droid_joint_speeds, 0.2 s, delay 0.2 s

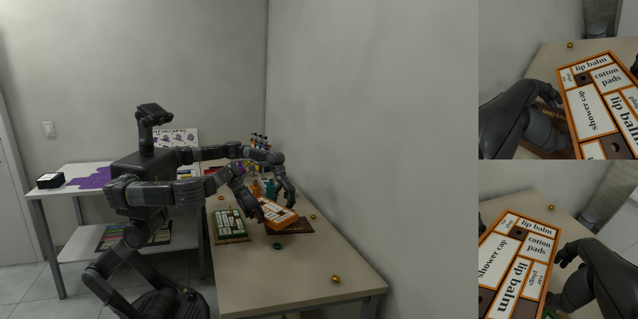R joints 106 15 -99 101 64 -94 137, 515 -7 128, 19 24 -95, 70 -71 -4, 50, tips 14 14 124, 24 79 125, 6 79 125, -10 40 66, -22 39 60. L joints 96 35 -88 71 103 -58 10, 611 119 129, -20 -24 -95, -87 50 5, 50, tips 14 -14 125, 24 -79 125, 6 -79 125, -10 -40 66, -21 -39 60. Torso joints 268. Base. Camera 678 -985 719, -22 92 -32, 97 23 0

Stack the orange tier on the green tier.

[0.00, 0.00, 0.00, -0.01, 0.00, 0.01, -0.01, 0.50, -0.006, 0.003, -0.003, 0.000, 0.000, 0.000, 0.000, 0.000, 0.000, 0.000, 0.000, 0.000, 0.000, 0.000, 0.000, -0.01, -0.01, 0.00, -0.02, 0.01, 0.00, -0.01, 0.47, 0.000, 0.000, 0.000, 0.000, 0.000, 0.000, 0.000, 0.000, 0.000, 0.000, 0.000, 0.000, 0.000, 0.000, 0.000, 0.000, -0.034, 0.022, -0.05]
